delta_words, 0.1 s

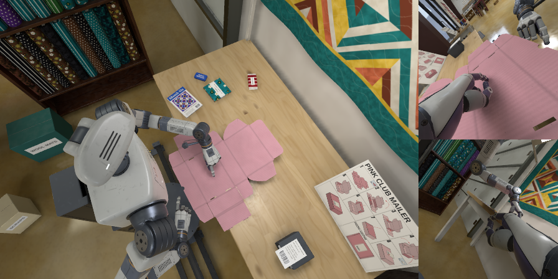R -173 1287 168, 3 77 64, 3 -64 77, 0, tips 33 78 95, 28 110 121, 5 41 64, -10 38 59, -22 38 55. L -21 1216 387, 2 100 -4, -47 5 88, 0, tips 33 -78 94, 29 -112 120, 6 -41 64, -10 -38 59, -22 -37 55. Base. Camera 2021, -2 92 40, 100 2 0

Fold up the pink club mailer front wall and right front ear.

R right 24 down 7 away 5 tipaway 0t501500500i501500500m500500500r500500499l500500500 L left 2 down 10 away 1 tipaway 3 tipleft 1t500500500i499509503m500500500r500500500l500500500 B500500500
